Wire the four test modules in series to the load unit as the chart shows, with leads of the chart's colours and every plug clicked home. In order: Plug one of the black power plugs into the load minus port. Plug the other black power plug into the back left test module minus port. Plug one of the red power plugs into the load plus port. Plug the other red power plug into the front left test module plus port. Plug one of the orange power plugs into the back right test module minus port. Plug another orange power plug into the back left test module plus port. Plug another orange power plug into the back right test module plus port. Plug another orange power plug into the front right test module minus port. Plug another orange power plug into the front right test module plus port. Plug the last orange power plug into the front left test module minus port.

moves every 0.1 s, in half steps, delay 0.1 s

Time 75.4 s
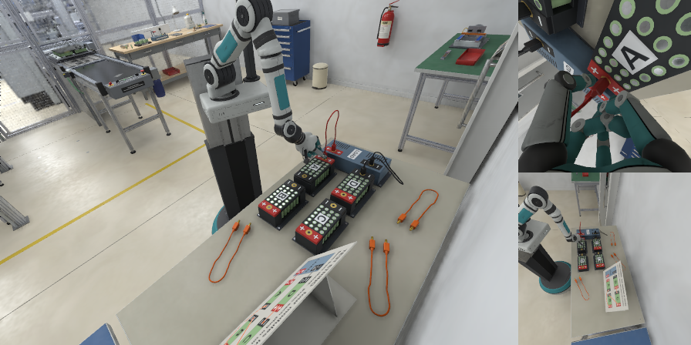C539 R548669483562574527457503590031t500465649i486505613m509513647r486513646l521507589e491526486

R443414478t500502498r506499500
R449408478
R454412481t500501499r502499500
R459420484
R466434488500500500500t500501500
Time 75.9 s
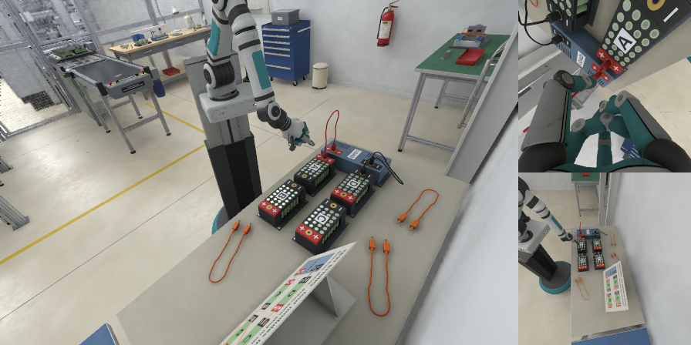C539 R535646477562574527457503590027t500467647i486505613m509513646r491512646l521507589e472509495

R475448490
R484470496
hold
hold
Rt500501499
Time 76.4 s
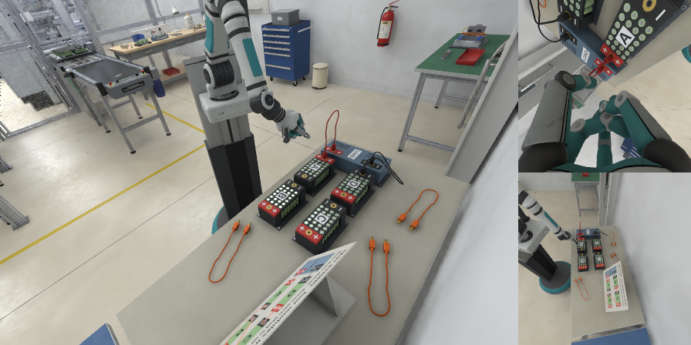C539 R530637475562574527457503590026t500468647i486505613m509513646r492511646l521507589e464503502

hold
B504499500
B511499500
B519498500
B526497500
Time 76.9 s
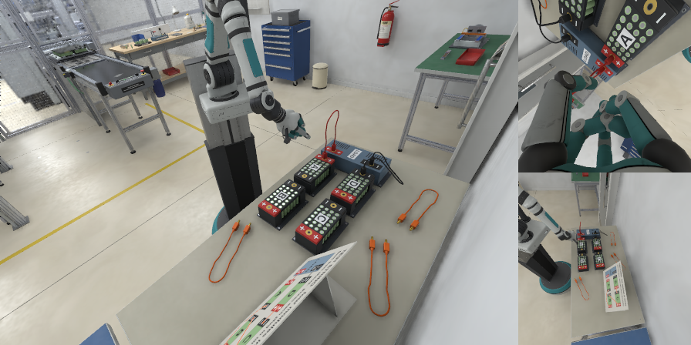C539 R531637473562574527457503590025t500469646i486505613m509513646r492511646l521507589e465503500

B533495500
B539495500
B544494500
B548494500
B550494500
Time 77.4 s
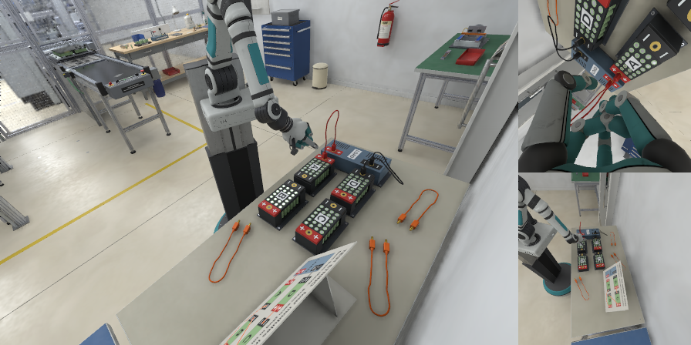C539 R536637453562574527457503590025t500469646i486505613m509513646r492511646l521507589e469503482

B552494500
B552493500
B551493501
B548494500
B545495500
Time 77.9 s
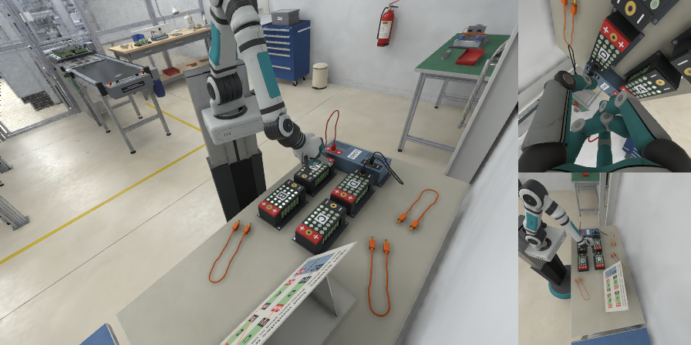C539 R543637426562574527457503590025t500469646i486505613m509513646r492511646l521507589e476503455

B540495500
B534495500
B528496500
B521498500
B513499500
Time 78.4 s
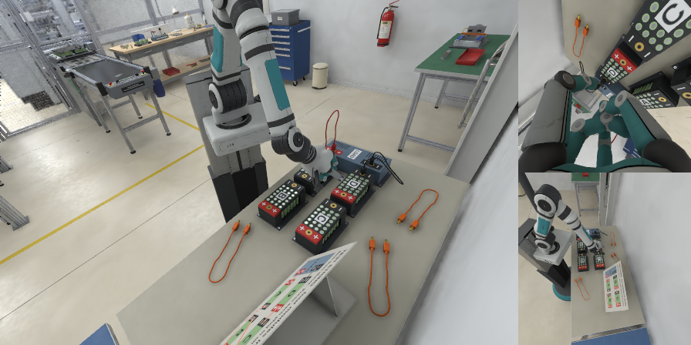C539 R548637407562574527457503590025t500469646i486505613m509513646r492511646l521507589e481503436

hold
hold
hold
hold
hold
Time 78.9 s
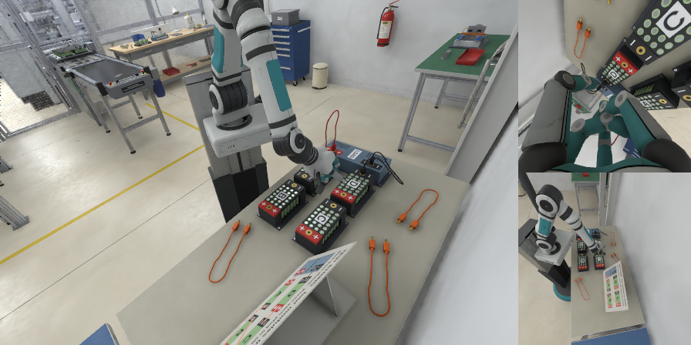C539 R548637406562574527457503590025t500469646i486505613m509513646r492511646l521507589e482503433

hold
hold
hold
R503506489488480495500
R512514474476460488500
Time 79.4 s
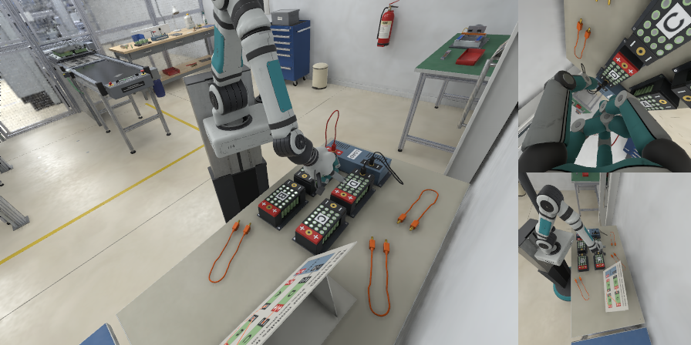C539 R548637405562574527455504589025t500469646i486505613m509513646r492511646l521507589e482503432

R519522462468442481500
R522524457461432477500
R523526453458428474500
R523526453457426472500
R523526455457424472500
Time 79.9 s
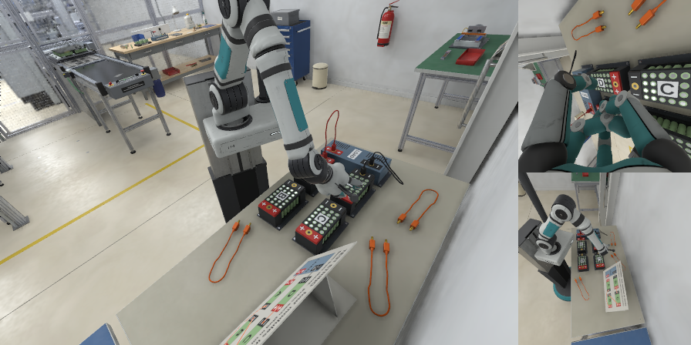C539 R554644394557573538419540543025t500469646i486505613m509513646r492511646l521507589e489512420

R525526454457424470500
R525526454459424469500
R525526454461426469500
R526526456460426467500
R524528458460424467500
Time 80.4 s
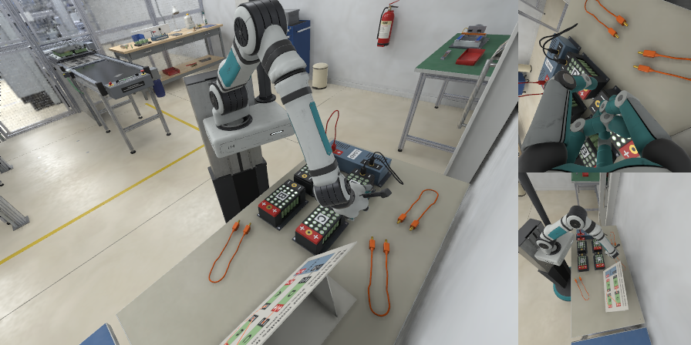C539 R562652382547575547431564466025t500469646i486505613m509513646r492511646l521507589e497524409

R525530460461422469500
R525532462463422468500
R524534465463424468500
R522536467465422470500
R523540471467420469500
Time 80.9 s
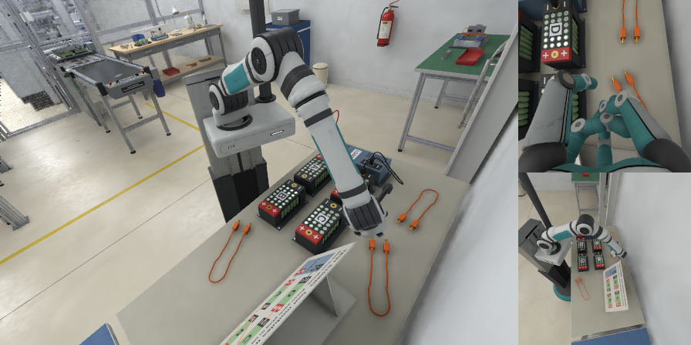C539 R568661371534580549496554416025t500469646i486505613m509513646r492511646l521507589e505538402

R522544474469420469500
R521548478471420468500
R519552485475420467500
R516554492480424464500
R514552496485428465500
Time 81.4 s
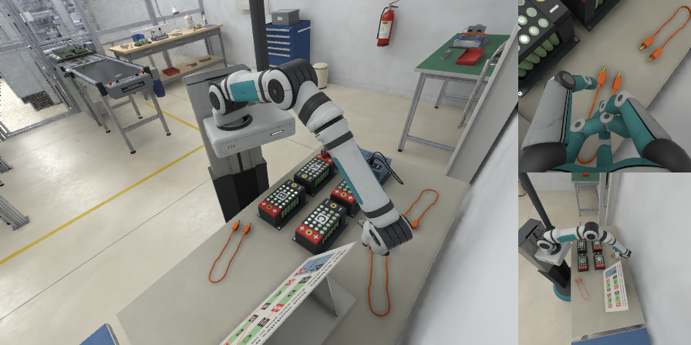C539 R574675365521585549569522431025t500469646i486505613m509513646r492511646l521507589e512555398

R510544499489440468500
R506534500493456475500
R502518499494476485500
hold
hold
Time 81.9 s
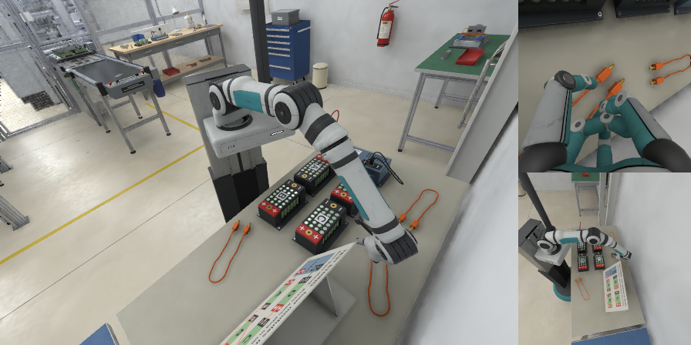C539 R577684365519584551594500465025t500469646i486505613m509513646r492511646l521507589e515568396

R496496501500500500500
hold
hold
R507518517502500499500
R515536533504498499500
R516542537506498498500
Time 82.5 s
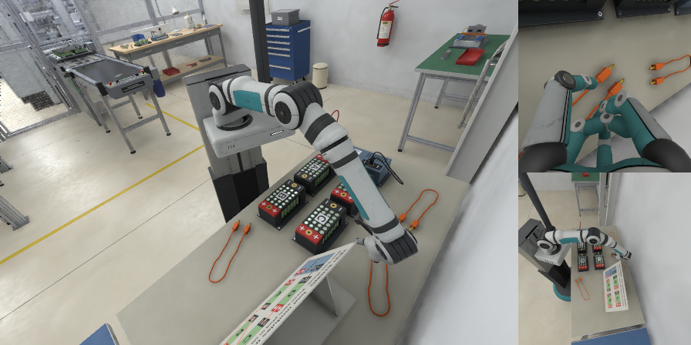C539 R577685366519584551594500465025t500469646i486505613m509513646r492511646l521507589e516569396

R510538530505500497500
R502534522
R498528515503500497500
R494518510
R493510504
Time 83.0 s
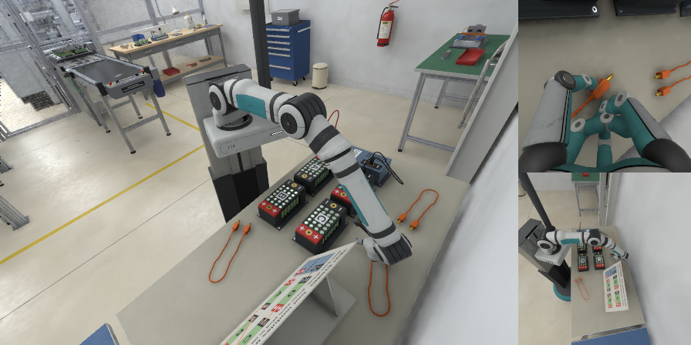C539 R580696373520581555594500466025t500469646i486505613m509513646r492511646l521507589e519577397

R494504502
hold
Rr497500501
Rr496500502
Rt500510501m494492499
Rt500514504r502494500
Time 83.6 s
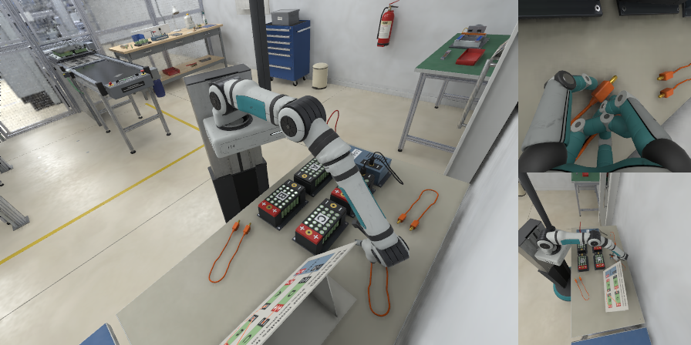C539 R580697373520581555594500466024t500469646i486505613m509513646r493511646l521507589e518578397

Rt500516502r508484491
Rt500520497r508485491
Rt500527489m495494496
Rt500535480m492491494
Rt500536479m489487490
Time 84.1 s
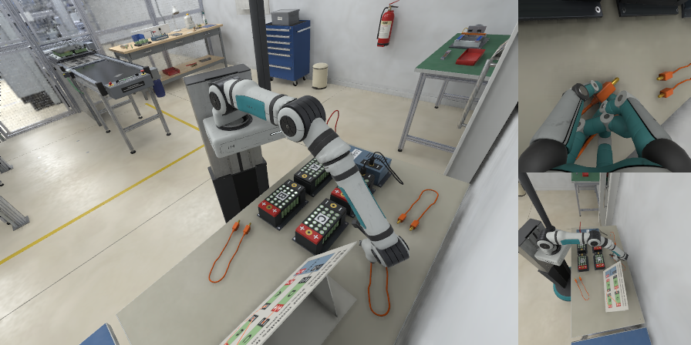C539 R579697373520581556594500466011t500481652i486505613m507509648r495509646l521507589e518578397

Rt500536478m487482486
Rt500535478
Rt500536476m489480486
hold
hold
R502474506498496494500
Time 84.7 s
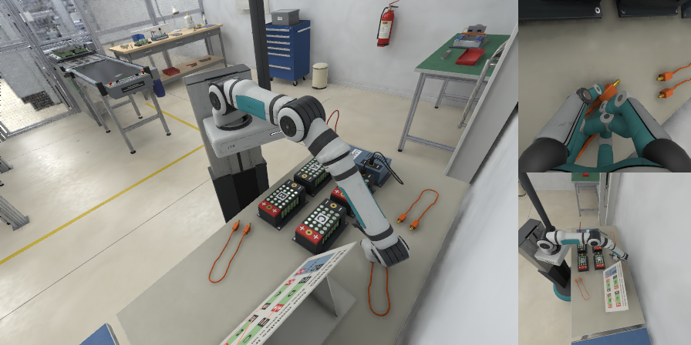C539 R579697373520581556594500466013t500486651i486505613m506514649r494513648l521507589e518578397

R503444510497490488500
R504412515493486481500
R505396519490484478500
R510388522488482476500
R515388525487482474500
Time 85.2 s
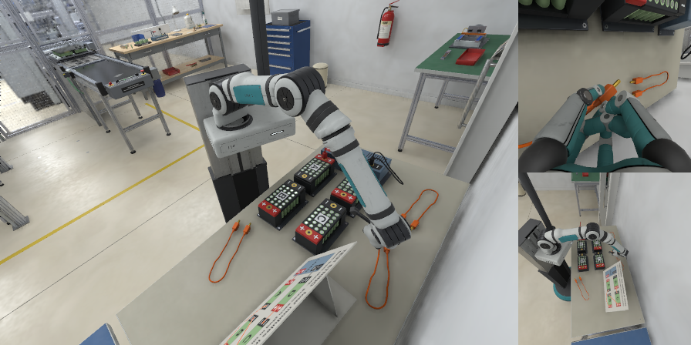C539 R581678376526581553596485477013t500487651i486505613m506514649r494514648l521507589e517560399

R517388526485482473500
R515388527482482472500
R516388529480484472500
R516388531478486471500
R518388530476486471500
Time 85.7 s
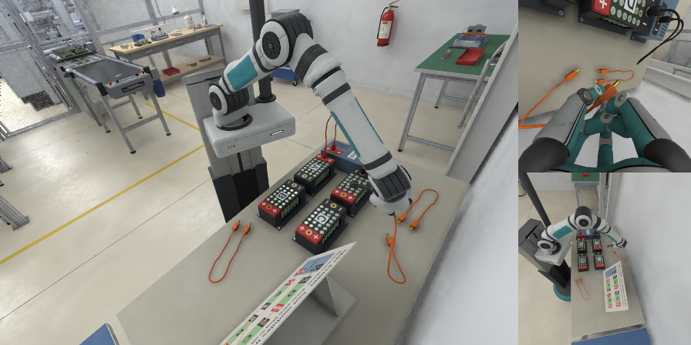C539 R587649383539581544591458496013t500487651i486505613m505514649r494514648l521507589e511533411

R518388530473486470500
R516388531471488468500
R515388533469490469500
R515388535467490469500
R514388538465490470500
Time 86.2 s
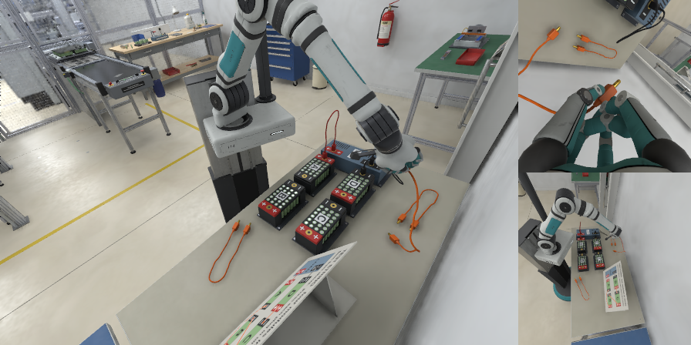C539 R593619391557577528575437521013t500487651i486505613m505515649r494514648l521507589e499511429

R512388536461490471500
R505388528457494472500
R495392505450500474500
R486400477444506477500
R475432444447514487500
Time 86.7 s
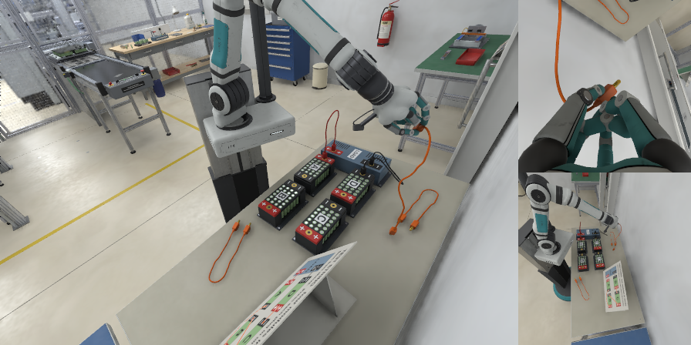C539 R595589395575566501557435551013t500487651i486505613m505515649r493514648l521507589e481498449

R467468420454520498500
R467494414460522506500
R470508417464522512500
R474514424466524513500
R475518428469526514500
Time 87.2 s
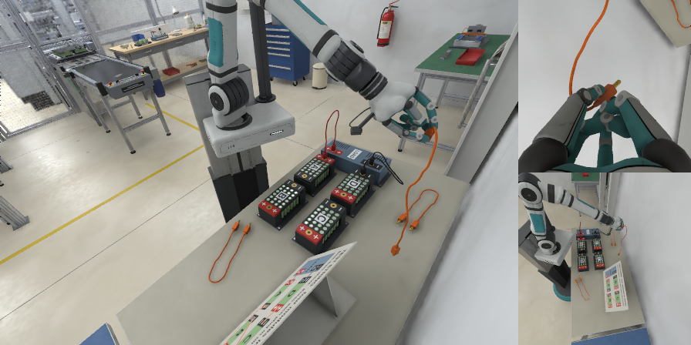C539 R588584374570561463568460562013t500487651i486505613m505515649r493514648l521507589e475496455

R475520428473526513500
R474520424475524515500
R467528415477526516500
R462540409478528518500
R463566429483528521500
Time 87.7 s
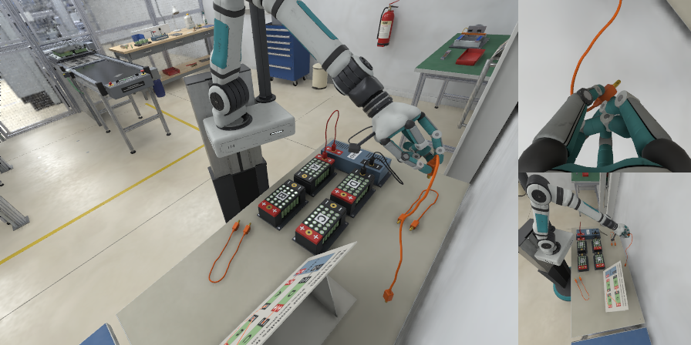C539 R580590352550557435585485551013t500487651i486505613m505515649r493514648l521507589e482498449

R464598466490526523500
R468616512497522521500
R471618549502518516500
R472610574503518512500
R471604586503518510500
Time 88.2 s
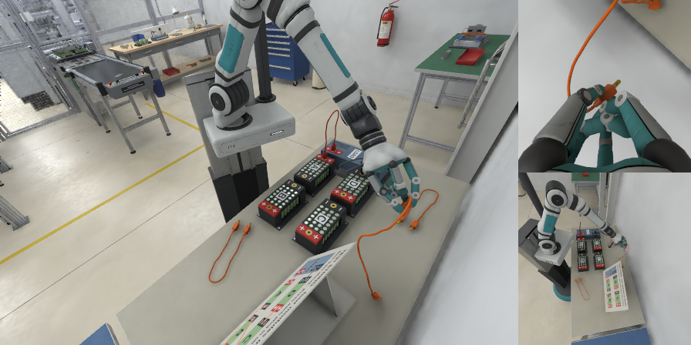C539 R571617351525561424594503533013t500487651i486505613m505515649r493514648l521507589e496505440

R467596595500518506500
R462588601499516504500
R460578608497514503500
R458570614496512501500
R456564617496508499500
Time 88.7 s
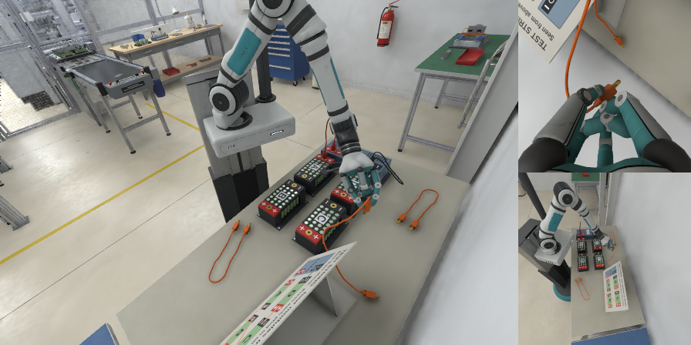C539 R562642378510560421598508519014t500487651i486505613m505515649r493514648l521507589e511512444

R454560617497504497500
R457562613
R461564603499498498500
R471562580501498498500
R481556553
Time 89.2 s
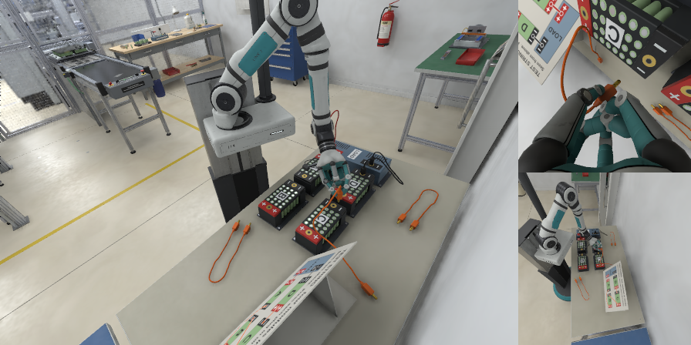C539 R551659407510558419598507517014t500487651i486505613m505515649r493514648l521507589e525521458

R490538525502498499500
R496516509502498499500
hold
hold
hold
